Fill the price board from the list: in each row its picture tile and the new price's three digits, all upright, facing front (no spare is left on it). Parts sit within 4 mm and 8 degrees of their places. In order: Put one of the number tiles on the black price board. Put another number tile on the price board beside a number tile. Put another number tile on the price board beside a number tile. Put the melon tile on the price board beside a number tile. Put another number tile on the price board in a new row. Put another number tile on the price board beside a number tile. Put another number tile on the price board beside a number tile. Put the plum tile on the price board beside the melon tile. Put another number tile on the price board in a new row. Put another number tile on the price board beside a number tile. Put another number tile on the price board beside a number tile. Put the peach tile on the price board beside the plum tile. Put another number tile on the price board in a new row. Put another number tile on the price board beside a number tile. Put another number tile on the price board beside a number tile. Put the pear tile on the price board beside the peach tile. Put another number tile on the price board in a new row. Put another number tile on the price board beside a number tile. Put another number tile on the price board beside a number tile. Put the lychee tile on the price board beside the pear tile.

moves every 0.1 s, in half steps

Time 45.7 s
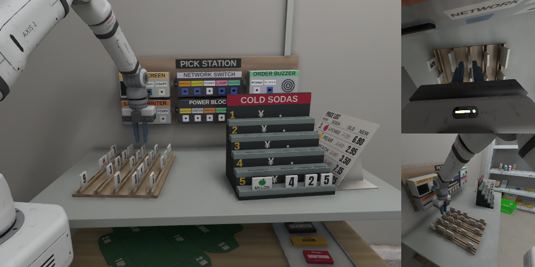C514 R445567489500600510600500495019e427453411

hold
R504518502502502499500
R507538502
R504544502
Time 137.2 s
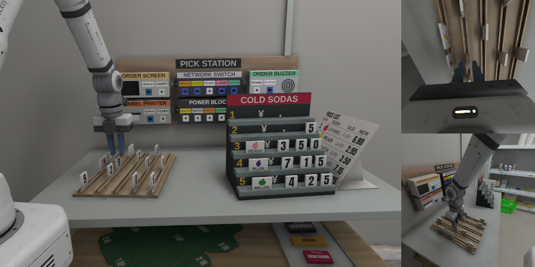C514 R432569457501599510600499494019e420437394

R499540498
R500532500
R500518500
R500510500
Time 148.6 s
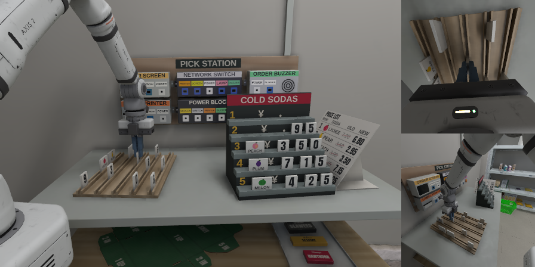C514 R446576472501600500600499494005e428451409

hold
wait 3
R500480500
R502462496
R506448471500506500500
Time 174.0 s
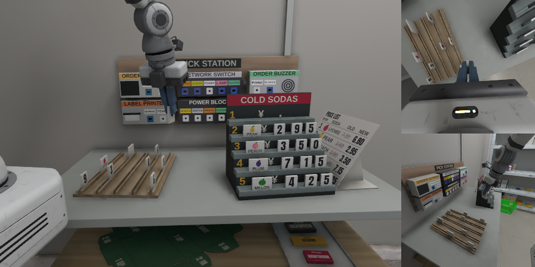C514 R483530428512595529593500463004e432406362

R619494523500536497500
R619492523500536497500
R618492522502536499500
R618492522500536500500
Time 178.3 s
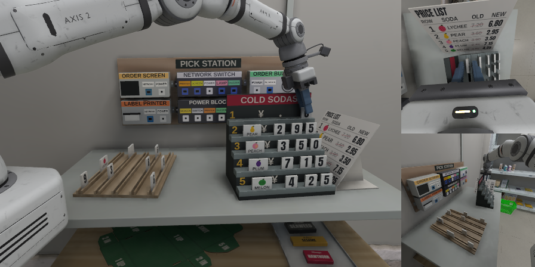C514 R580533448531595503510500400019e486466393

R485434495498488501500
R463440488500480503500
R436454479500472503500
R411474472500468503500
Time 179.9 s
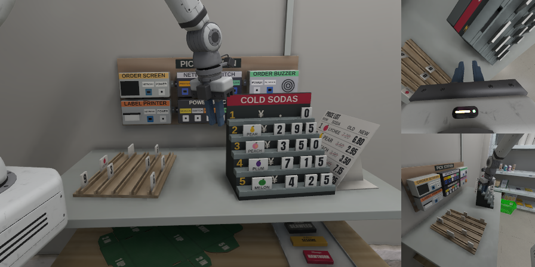C514 R508542435514597517580499440019e452420379

R400556511497466503500
R401556518495468504500
R403556526495468504500
R407556537497466503500
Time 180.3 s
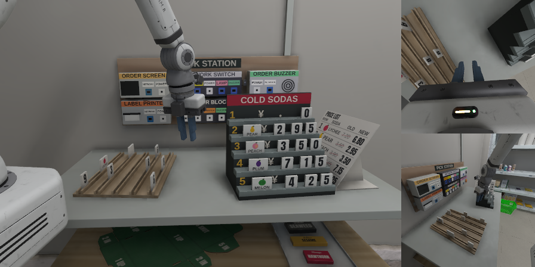C514 R488553439508598517592499460019e448421385

R413556547497466503500
R424552556496468501500
R435546562496468501500
R452534558498470501500
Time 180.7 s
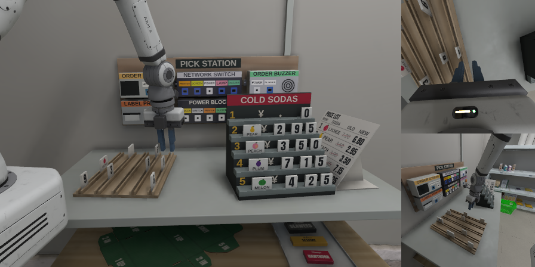C514 R473564449504599516598499482019e444428396

R469522546498476501500
R484512527498484501500
hold
R500500503
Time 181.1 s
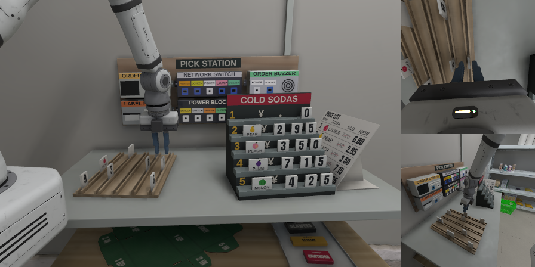C514 R468567456501599515600499495019e443432402

hold
hold
R502518499
R503536497
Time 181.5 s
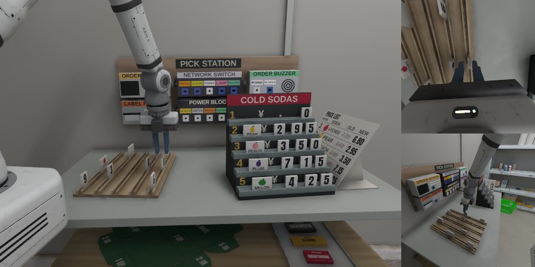C514 R468568456501599515600500495019e443432402

R502540499
R500532500
R500518500
R502510499
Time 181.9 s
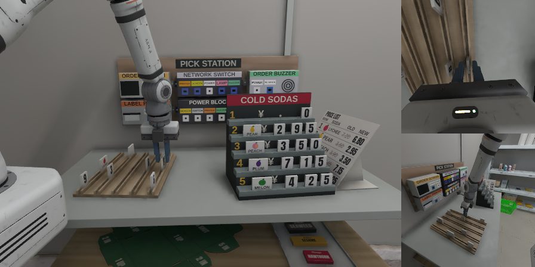C514 R469575456501599515600500495019e445437405

hold
R500502500
R500500500500498500481
hold
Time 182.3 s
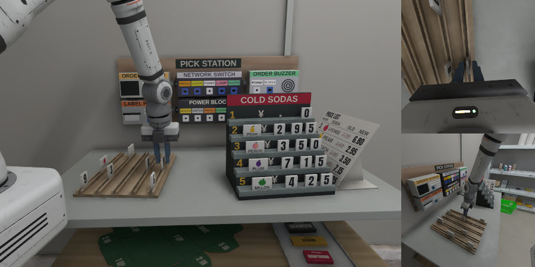C514 R469575456501599515600500495019e445437406

R500498500500500500500
hold
hold
hold
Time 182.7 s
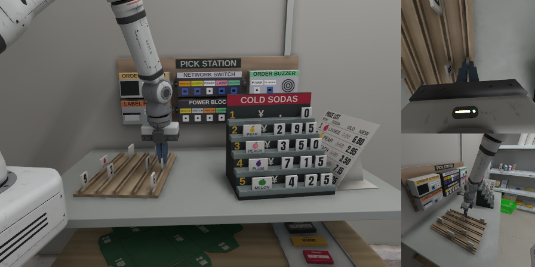C514 R469575456501599515600500495004e445437406

hold
hold
R499480498
R502458496
R507436483500508500500
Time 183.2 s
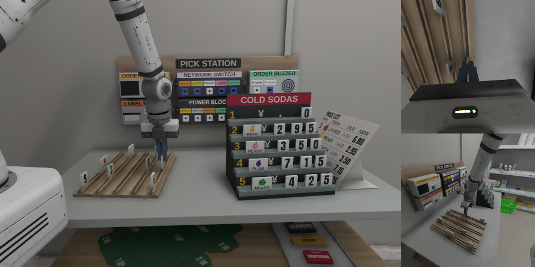C514 R469571456501599515600500495004e444434404

R513424470500516500500
R528414462500526500500
R542408457500532500500
R558410460500536500500
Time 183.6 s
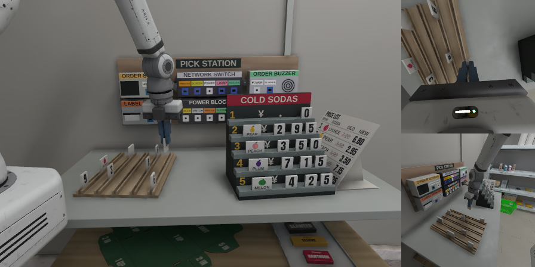C514 R474555449504599515598500479004e442423391

R569416463498536501500
R581424468498536501500
R590432472499536498500
R595440475499536498500
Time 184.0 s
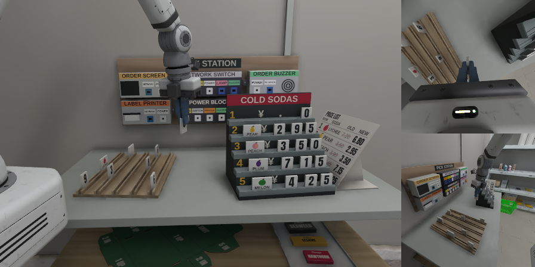C514 R490539442507599513589500455004e444417381

R598444481500536500500
R603452484500536500500
R606458487500536500500
R608464490499536498500
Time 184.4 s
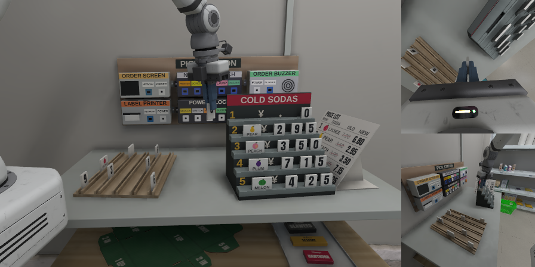C514 R510529438510599511575500434004e450418378

R611468496499536498500
R613476499500536500500
R613482502502536499500
R613488504502536499500
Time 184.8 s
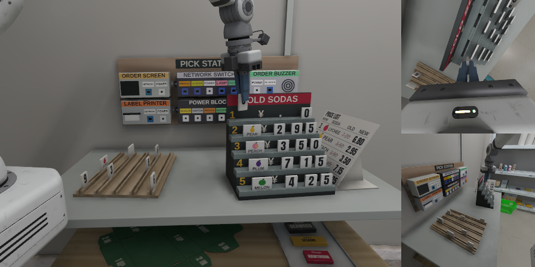C514 R533523438512599508556500417004e461425379

R613494510499536498500
R612504519499536498500
R609512524500536500500
R599522530502536499500
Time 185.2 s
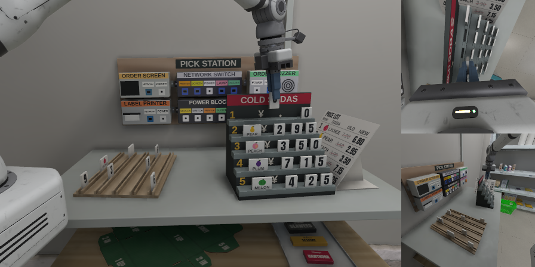C514 R555524441513599504533499406004e475442385

R584528532502536499500
R556528531500530497500
R534520523500522497500
R515508514502512499500
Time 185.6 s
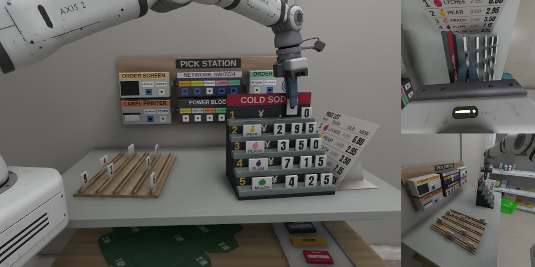C514 R568529446515599501512499401004e484462392

hold
hold
hold
hold
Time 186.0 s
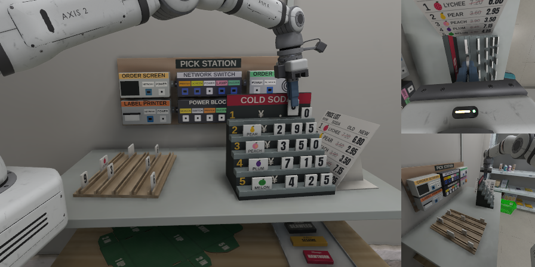C514 R569530447515599501510500401004e485464392

hold
R500506500
R498512501
R498520501
R500524500
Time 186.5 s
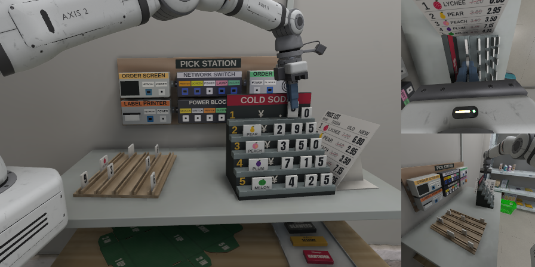C514 R569532447515599502510500401004e485464392

R499524498
R502520499
R500510500
hold
